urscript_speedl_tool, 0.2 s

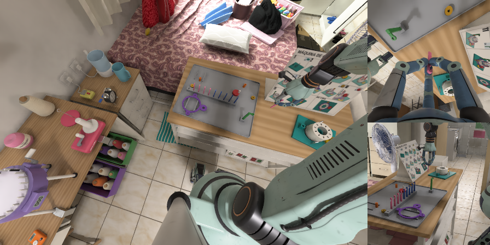R 475 530 316, -2 100 2, 98 1 19, 3, tips 0 -9 146, 9 5 146, -9 4 146. Base. Camera 704, 0 93 36, 100 0 0

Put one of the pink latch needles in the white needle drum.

speedl(in_tool([-0.151, 0.228, -0.005, 0.00, 0.01, 0.59]), a=5)
rq_move(255)
set_thumb([0.000, 0.000, 0.000])
set_index([0.000, 0.000, 0.000])
set_middle([0.000, 0.000, 0.000])
set_base([0.000, 0.000, 0.00])
